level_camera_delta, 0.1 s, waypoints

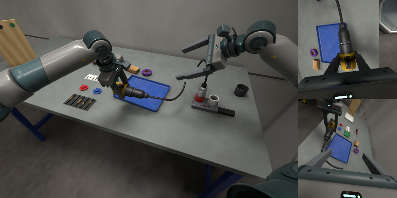R 140 313 528, -66 59 46, 26 -39 88, 128. L -115 440 499, 18 95 25, -30 29 -91, 54. Camera 1385, 0 70 71, 100 0 0

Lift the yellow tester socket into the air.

R440511494505499480500 L486488521513483494490
